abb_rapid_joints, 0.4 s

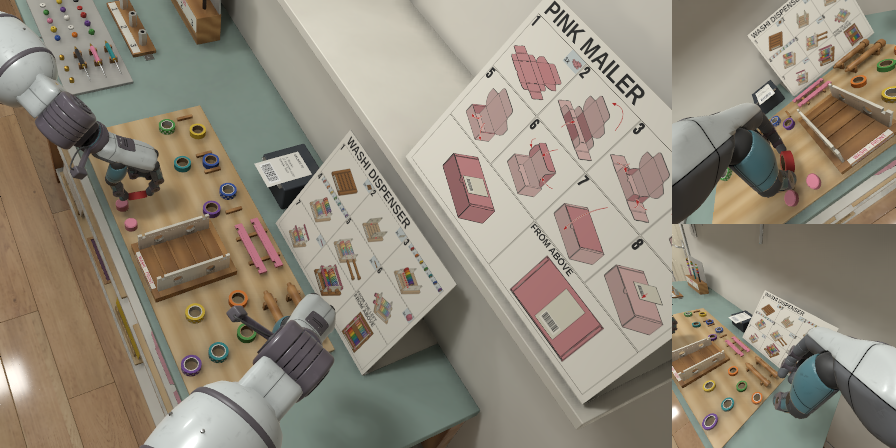R joints 110 68 -86 95 104 -53 5, 754 -346 293, -13 29 -95, 92 40 0, 26, tips 21 35 153, 30 81 155, 6 81 155. L joints 103 55 -100 121 39 -64 74, 665 175 113, 0 2 -100, -99 10 0, 20, tips 22 -30 153, 23 -85 154, 9 -56 79. Torso joints 475. Base. Camera 403 -839 1388, 39 48 -79, 88 -45 16
T_ROB_R: MoveAbsJ [110.3,68.0,-86.2,94.8,104.5,-53.0,4.6], vmax, fine, tool0;
T_ROB_R: g_MoveTo 26.2;
T_ROB_R: Set_thumb [21.1,34.5,153.2];
T_ROB_R: Set_index [30.1,80.9,154.8];
T_ROB_R: Set_middle [5.6,81.4,154.6];
T_ROB_L: MoveAbsJ [103.5,55.5,-100.2,120.8,38.6,-63.9,73.9], vmax, fine, tool0;
T_ROB_L: g_MoveTo 19.6;
T_ROB_L: Set_thumb [21.6,-30.3,153.2];
T_ROB_L: Set_index [22.5,-85.0,154.5];
T_ROB_L: Set_middle [8.7,-55.5,78.9];
Set_torso [475.2];
Set_base [0.0,0.0,0.0];

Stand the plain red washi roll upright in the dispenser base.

T_ROB_R: MoveAbsJ [110.5,68.0,-86.1,95.0,104.4,-53.0,4.7], vmax, fine, tool0;
T_ROB_R: g_MoveTo 26.3;
T_ROB_R: Set_thumb [21.0,34.7,153.2];
T_ROB_R: Set_index [30.1,81.4,154.6];
T_ROB_R: Set_middle [5.6,81.5,154.6];
T_ROB_L: MoveAbsJ [94.6,51.5,-92.8,117.2,37.0,-47.8,90.7], vmax, fine, tool0;
T_ROB_L: g_MoveTo 4.2;
T_ROB_L: Set_thumb [22.6,-44.9,150.3];
T_ROB_L: Set_index [24.5,-71.0,151.5];
T_ROB_L: Set_middle [8.7,-54.9,79.1];
Set_base [0.1,0.1,0.0];
